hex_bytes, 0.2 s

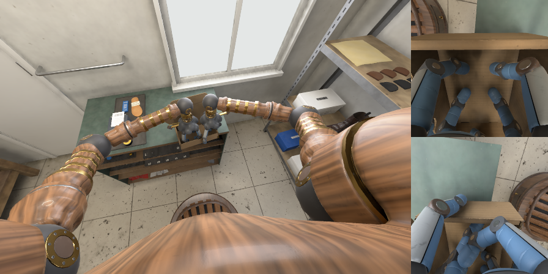R 38 804 518, 5 100 8, -42 9 -90, 124, tips 0 -46 189, -26 0 113, 0 98 179, -4 3 174. L -102 819 484, 0 100 0, -90 0 43, 56, tips 0 38 179, 38 0 179, 0 -38 179, -37 0 179. Base. Camera 840, 0 87 50, 100 0 0

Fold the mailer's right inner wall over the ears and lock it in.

8317D07CC8388387FA73A8008008008008008008008008008008008007FC803801800800800B1E800800800800800800800800800800800800800800800
